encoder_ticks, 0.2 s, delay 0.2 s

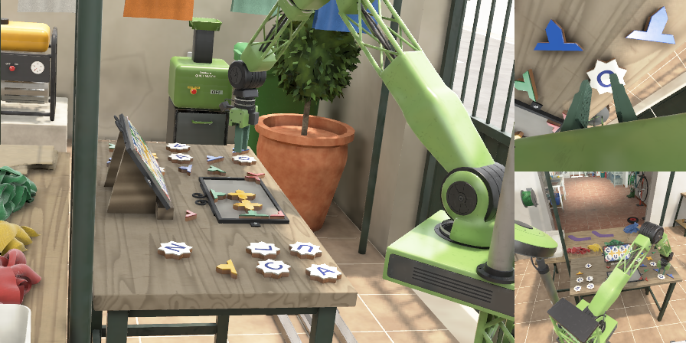R joints 15 44 98 0 38 -24, 862 -212 39, -1 0 -100, 16 -99 0, 32. Torso joints 617. Base. Camera -396 1800 699, 49 -82 -29, -84 -53 9
2217,2552,3168,2047,2476,1778,32,617,0,0,2048

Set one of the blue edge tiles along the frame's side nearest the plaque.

2254,2607,3035,2050,2552,1925,32,617,0,0,2048
